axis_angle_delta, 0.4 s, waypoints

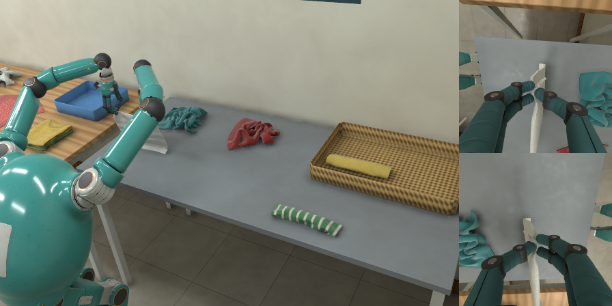R 574 -99 192, -1 2 -100, -100 -1 1, 0, tips 0 -9 143, 12 9 145, -12 8 145. L 574 111 195, -1 0 -100, 100 1 -1, 0, tips 0 8 144, 12 -9 146, -12 -9 146. Base. Camera -699 -1317 1153, 69 46 -56, 49 -86 -10

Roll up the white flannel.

right position: -3.3 -0.1 -3.1; rotation: -0.33 -0.84 -0.44 1.4; gripper: 0.0; thumb: 0.0 0.6 -0.2; index: 0.0 -0.5 -0.2; middle: 0.0 -0.5 -0.2
left position: -3.3 0.0 -3.2; rotation: -0.18 -0.91 -0.37 1.1; thumb: 0.0 -0.7 -0.3; index: 0.0 0.6 -0.2; middle: 0.0 0.6 -0.2
base: 0.0 0.0 0.0
